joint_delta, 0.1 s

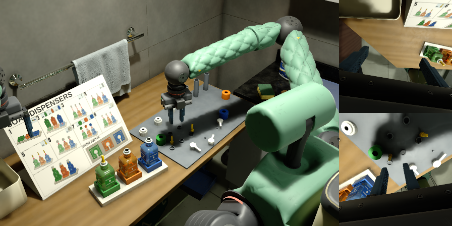R joints 117 35 -102 123 -69 82 -80, 582 -29 950, 0 1 -100, -28 -96 0, 32. L joints 137 76 -106 105 -71 115 -148, 598 557 1137, 0 0 -100, 0 -100 0, 110. Torso joints 461. Camera -268 643 1776, 64 -48 -59, -61 -80 -1

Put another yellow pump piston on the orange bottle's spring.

R492559481519476507462500 L500500500500500500499500
